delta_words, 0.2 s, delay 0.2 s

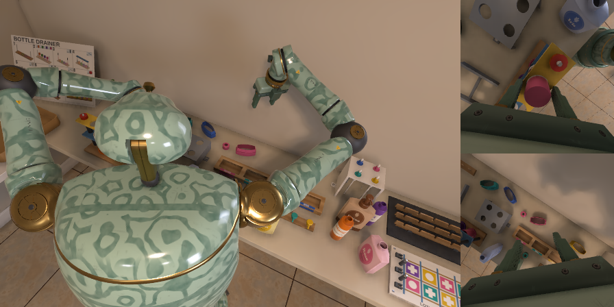R 166 569 773, -11 95 28, 94 0 35, 62. L -271 713 687, 0 100 0, -2 0 -100, 58. Base. Camera 902, 6 74 67, 100 -8 0

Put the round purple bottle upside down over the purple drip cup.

R right 0 L left 4 up 47 away 1 B500500500
